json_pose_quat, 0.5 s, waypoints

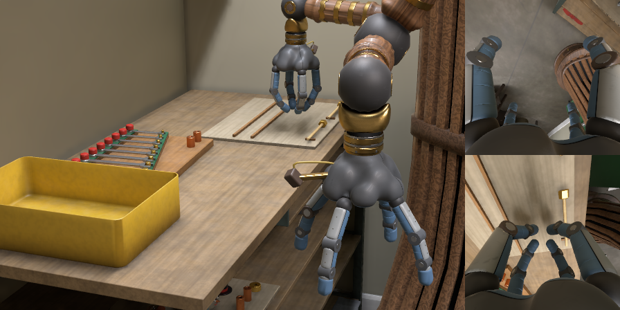R 35 -585 87, 0 0 -100, 26 97 0, 31, tips 0 -25 179, 25 0 179, 0 25 179, -25 0 179. L 476 328 105, 0 0 -100, 44 -90 0, 195, tips 0 110 179, 110 0 179, 0 -110 179, -110 0 179. Base. Camera 1157 1236 653, -43 -85 -32, -89 46 -2
{"right": {"position": [0.035, -0.585, 0.087], "rotation": [0.001, 0.129, 0.992, -0.002], "gripper": 0.031, "thumb": [0.000, -0.025, 0.179], "index": [0.025, 0.000, 0.179], "middle": [0.000, 0.025, 0.179], "ring": [-0.025, 0.000, 0.179]}, "left": {"position": [0.476, 0.328, 0.105], "rotation": [0.001, 0.974, 0.227, -0.003], "gripper": 0.195, "thumb": [0.000, 0.110, 0.179], "index": [0.110, 0.000, 0.179], "middle": [0.000, -0.110, 0.179], "ring": [-0.110, 0.000, 0.179]}, "base": [0.000, 0.000, 0.000]}

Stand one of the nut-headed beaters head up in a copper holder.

{"right": {"position": [-0.033, -0.560, 0.066], "rotation": [-0.001, 0.030, 1.000, 0.000], "index": [0.025, 0.000, 0.178], "middle": [0.000, 0.025, 0.178]}}
